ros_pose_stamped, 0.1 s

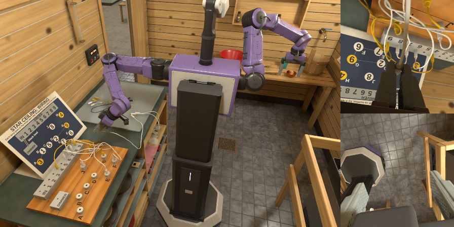R 349 -472 360, 0 0 -100, 0 -100 0, 94. L -232 498 204, -19 66 -73, -97 -23 4, 10. Base. Camera -1019 -87 1023, 76 19 -62, 24 -97 1
right_pose: {position: {x: 0.3491, y: -0.4724, z: 0.3603}, orientation: {x: 1.000, y: 0.000, z: 0.000, w: 0.000}}
right_gripper: {position: 0.0940}
left_pose: {position: {x: -0.2315, y: 0.4981, z: 0.2042}, orientation: {x: -0.724, y: 0.584, z: 0.300, w: 0.212}}
left_gripper: {position: 0.0104}
base: {forward: 0.0000, left: 0.0000, turn_left: 0.000}

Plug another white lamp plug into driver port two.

right_pose: {position: {x: 0.3483, y: -0.4725, z: 0.3606}, orientation: {x: 1.000, y: 0.000, z: 0.000, w: 0.000}}
left_pose: {position: {x: -0.2528, y: 0.5075, z: 0.2071}, orientation: {x: -0.638, y: 0.675, z: 0.333, w: 0.166}}
left_gripper: {position: 0.0005}
